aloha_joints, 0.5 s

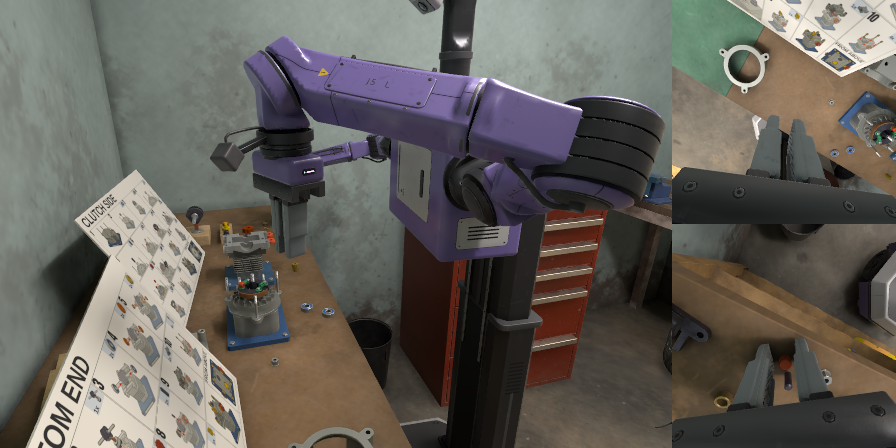R joints 129 104 39 91 -72 -92 -23, 363 -608 14, 0 0 -100, -67 74 0, 25. L joints 155 68 46 112 -21 -123 -71, 420 330 317, 0 0 -100, 48 -88 0, 13. Torso joints 784. Base. Camera 451 849 534, -16 -93 -34, -98 18 -1
[2.707, 1.187, 0.807, 1.954, -0.371, -2.155, -1.246, 0.14, 2.248, 1.815, 0.686, 1.585, -1.250, -1.613, -0.403, 0.27, 0.784, 0.000, 0.000, 0.000]

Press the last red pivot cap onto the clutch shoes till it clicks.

[2.708, 1.188, 0.807, 1.955, -0.370, -2.156, -1.246, 0.14, 2.243, 1.833, 0.751, 1.608, -1.228, -1.694, -0.369, 0.00, 0.784, 0.000, 0.000, 0.000]
